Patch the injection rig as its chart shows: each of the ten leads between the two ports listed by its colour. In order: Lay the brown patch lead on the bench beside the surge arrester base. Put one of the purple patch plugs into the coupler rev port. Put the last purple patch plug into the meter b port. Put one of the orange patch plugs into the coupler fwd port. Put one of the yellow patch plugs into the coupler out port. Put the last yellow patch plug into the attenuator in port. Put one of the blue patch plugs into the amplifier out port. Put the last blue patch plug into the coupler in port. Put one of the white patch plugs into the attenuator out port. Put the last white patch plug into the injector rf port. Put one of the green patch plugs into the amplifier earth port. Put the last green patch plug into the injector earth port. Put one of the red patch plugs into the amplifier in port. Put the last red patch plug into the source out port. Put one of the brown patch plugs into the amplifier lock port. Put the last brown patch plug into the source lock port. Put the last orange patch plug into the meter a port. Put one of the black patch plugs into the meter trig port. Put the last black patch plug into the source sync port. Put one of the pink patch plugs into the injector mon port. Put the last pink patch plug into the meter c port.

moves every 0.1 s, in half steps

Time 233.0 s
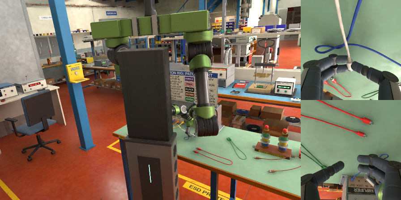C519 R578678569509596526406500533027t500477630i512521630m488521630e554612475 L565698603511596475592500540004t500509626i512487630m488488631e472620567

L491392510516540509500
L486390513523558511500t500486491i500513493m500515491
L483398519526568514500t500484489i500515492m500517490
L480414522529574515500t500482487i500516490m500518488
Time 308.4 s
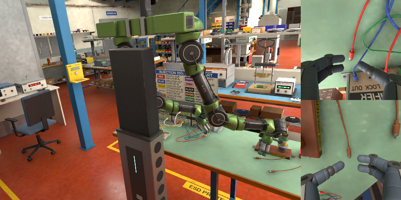C519 R651694528473596509470500405027t500478630i512522631m488521631e577617512 L584695609523596515447499585026t500522629i512479631m488478631e499613584

R496524498
R497510500
R497502500499500498500
hold
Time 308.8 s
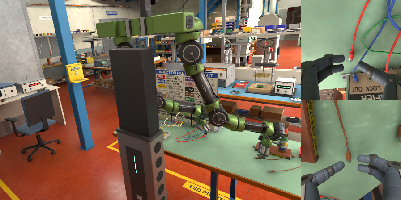C519 R651697527473596508470500405027t500478630i512522631m488521631e578616512 L584696609523596515447500585026t500522629i512479631m488478631e499613584

hold
hold
L498506501
L500516503499502498500
L505528506499504498500
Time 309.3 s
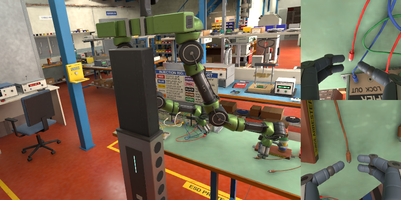C519 R651697527473596508470500405027t500478630i512522631m488521631e578616512 L585697609524596515447500585026t500522629i512479631m488478631e500613584

L507536509499506498500
L506540508500506500500
L504538505
L498530501
